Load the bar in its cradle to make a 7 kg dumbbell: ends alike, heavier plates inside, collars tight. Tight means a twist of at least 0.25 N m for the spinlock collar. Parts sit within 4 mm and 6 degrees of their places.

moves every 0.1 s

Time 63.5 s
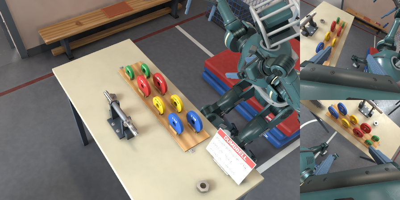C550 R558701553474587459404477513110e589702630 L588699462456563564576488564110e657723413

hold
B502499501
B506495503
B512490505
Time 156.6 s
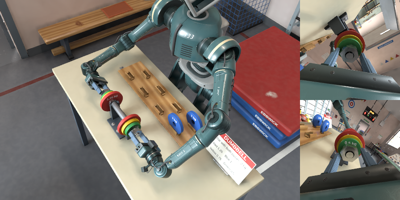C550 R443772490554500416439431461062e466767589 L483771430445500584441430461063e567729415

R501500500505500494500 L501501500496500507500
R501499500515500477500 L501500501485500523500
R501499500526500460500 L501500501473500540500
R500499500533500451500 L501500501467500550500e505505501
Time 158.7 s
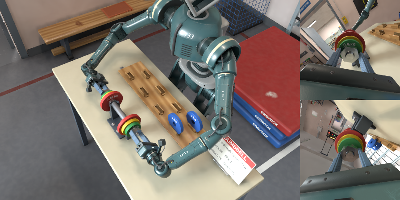C550 R444772489554500416561570538048e455753595 L483771430445499584558572538056e573741418

hold
hold
R499500500493500511515 L499501500507500488510
R499500500485500523500 L499501500515500475508
R500501499478501535500 L499501500523500464500
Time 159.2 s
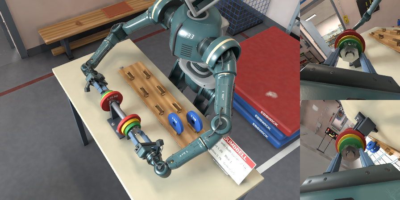C550 R444771489554499416553578533055e456754595 L483771430445500584566562543063e573740418

R501502500472501543500 L499500499528501457500
R501501500469500547500 L500500499531501452500e493490497
R500501500469500547500 L500500500531500452500
R500500500468500548500 L500500500531500452500
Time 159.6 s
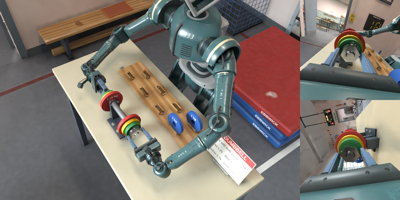C550 R444772489554500416495600497063e459758594 L483771430446500584584492554064e571737417

R500500500468500548500 L500500500531500452500
R500500500468500547500 L499500500531500452500
R500500500469500547500 L500501500531500453500e497492499
R500500500468500547500 L500500500532500452500
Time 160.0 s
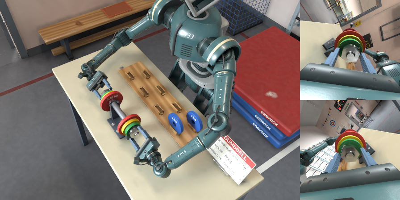C550 R444772489554500416429555455063e462762592 L482771430446500584545415529064e569735416

R500500500468500547500 L500500499531499452500
R500501499468500547500 L500501500531500452500
R500500500468500548500 L500500500532500452500e497492499
R500500500468500548500 L500500500532500452500
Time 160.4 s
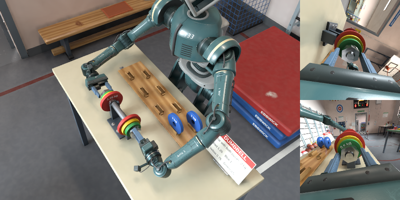C550 R444772489554499416419475448063e465766590 L482771430445499584477404484064e568732416

R500500500471500544500 L500500500529499456500
R500499499481500528500 L500500500518500472500
L500500500507500489500
R500500500499500502500
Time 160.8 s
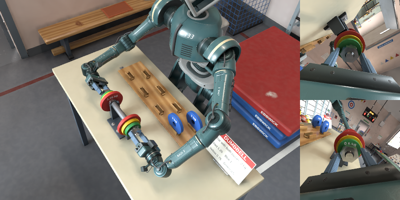C550 R444772489554500416439431461063e467767588 L482771430445500583441429461064e567730415

hold
R500500500500500499475 L501500500500500501475
R500501500501500498500 L501500500499500502500
R501501500504500494500 L501500500496500506500
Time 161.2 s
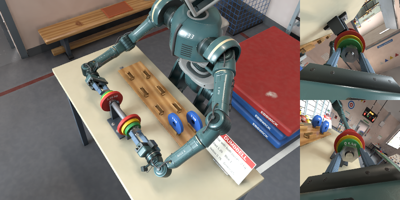C550 R444772489554499416439431461053e467767588 L482771430444499583442429461056e567730415

R501500501516500477500 L501500501484500523500e502500500
R501499500527500460500 L501500501472500540500
R501499500533500452500 L501500501467500549500
R501499500534499450500 L501500501466500551500e505507501
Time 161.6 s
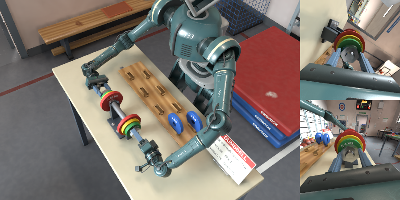C550 R444772489554500416417483447048e465765590 L482771430444500583484402489056e569732415

R501499500534499449500e490489506 L501500501465500552500
R500499500534499450500 L501501501465500551500
R500499500534499450500 L501501501465500551500
R500499500534499450500 L501501501465500552500
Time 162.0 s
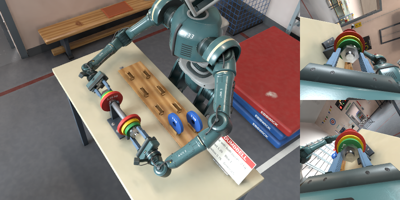C550 R444772489554500416437566459048e462761593 L482771431445500583554423535056e570735416

R500499500534499450500 L501501501466500552500e504506502
R500499500534499449500 L501501501466499551500
R500499500533499449500 L500502501466500551500
R500500500533499449500 L500502501465499552500
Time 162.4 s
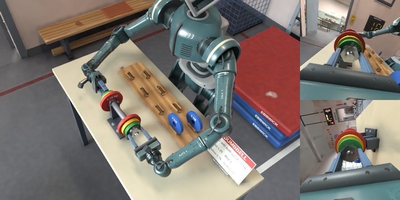C550 R445772488554500416502600502048e458757594 L482771431445500583583502555056e572738417

R500500499533499449500 L500502501465499552500
R500500500531499452500 L500502500468499548500e503506502
R500500500520499469500 L500501500479499531500
hold
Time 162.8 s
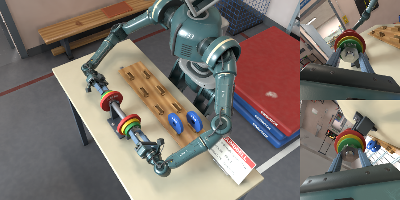C550 R445772488554500416559572538048e456753595 L482771431445500584560570539056e573741418

R500500500501500497500
hold
hold
R500500500493500510515 L499501499506499491510
